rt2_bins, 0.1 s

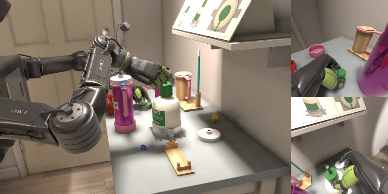R 580 -93 213, 55 48 -69, 65 -76 0, 41, tips 15 8 124, 16 86 125, 6 44 74, -10 40 64, -21 39 58. L 586 192 19, 55 -25 -79, -43 -90 -1, 16, tips 15 -24 124, 15 -68 125, 6 -43 74, -10 -40 66, -21 -39 60. Base. Camera 382 -857 446, 17 92 -34, 98 -20 -5

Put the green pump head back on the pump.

0 135 115 133 131 135 148 145 128 128 128 128 128 128 128 128 128 128 128 128 128 128 128 128 128 129 128 128 128 254 128 127 128 128 130 128 128 128 128 128 128 128 128 128 128 128 128 128
